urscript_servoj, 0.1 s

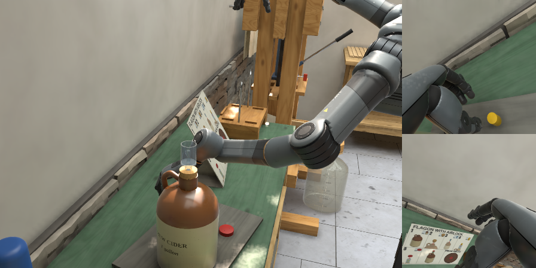R joints 103 41 -53 79 -109 100 -124, 558 32 1480, 0 0 -100, 100 0 0, 96, tips 17 -13 122, 29 106 123, 6 107 125, -18 107 121. L joints 15 55 -39 84 19 -50 71, 582 432 934, -2 0 -100, -87 -50 2, 34, tips 17 -21 124, 26 -72 124, 6 -72 125, -13 -40 67. Torso joints 863. Camera -71 1270 1622, 50 -76 -41, -83 -56 3
servoj([1.8058, 0.7162, -0.9213, 1.3773, -1.8975, 1.7444, -2.1709]) # right
rq_move(0) # right
set_thumb([0.017, -0.013, 0.122]) # right
set_index([0.029, 0.106, 0.123]) # right
set_middle([0.006, 0.107, 0.125]) # right
set_ring([-0.018, 0.107, 0.121]) # right
servoj([0.2549, 0.9630, -0.6879, 1.4702, 0.3379, -0.8725, 1.2406]) # left
rq_move(165) # left
set_thumb([0.017, -0.021, 0.124]) # left
set_index([0.026, -0.072, 0.124]) # left
set_middle([0.006, -0.072, 0.125]) # left
set_ring([-0.013, -0.040, 0.067]) # left
set_torso([0.863])

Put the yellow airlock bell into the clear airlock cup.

servoj([1.8063, 0.7156, -0.9213, 1.3777, -1.8973, 1.7450, -2.1699]) # right
servoj([0.2631, 0.8986, -0.7079, 1.3737, 0.2842, -0.8152, 1.2544]) # left
set_thumb([0.016, -0.021, 0.123]) # left
set_index([0.026, -0.072, 0.125]) # left
set_middle([0.006, -0.072, 0.124]) # left
